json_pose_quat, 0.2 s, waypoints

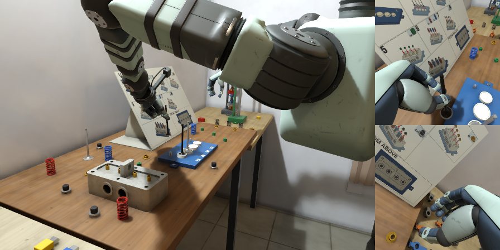R 676 -310 154, 0 1 -100, 98 18 0, 30, tips 13 18 105, 18 61 105, 3 61 105, -10 61 102. L 551 64 130, -26 -63 -73, -96 20 17, 0, tips 12 -32 104, 13 -47 106, 5 -36 60, -8 -34 53. Base. Camera -137 584 350, 72 -64 -27, -66 -75 3
{"right": {"position": [0.676, -0.310, 0.154], "rotation": [0.001, -0.642, -0.767, -0.004], "gripper": 0.030, "thumb": [0.013, 0.018, 0.105], "index": [0.018, 0.061, 0.105], "middle": [0.003, 0.061, 0.105], "ring": [-0.010, 0.061, 0.102]}, "left": {"position": [0.551, 0.064, 0.130], "rotation": [0.327, 0.610, -0.703, 0.162], "gripper": 0.000, "thumb": [0.012, -0.032, 0.104], "index": [0.013, -0.047, 0.106], "middle": [0.005, -0.036, 0.060], "ring": [-0.008, -0.034, 0.053]}, "base": [0.000, 0.000, 0.000]}

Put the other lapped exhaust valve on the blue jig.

{"left": {"position": [0.544, 0.011, 0.119], "rotation": [0.335, 0.587, -0.723, 0.145], "thumb": [0.013, -0.035, 0.104], "index": [0.014, -0.044, 0.105], "ring": [-0.008, -0.034, 0.054]}}
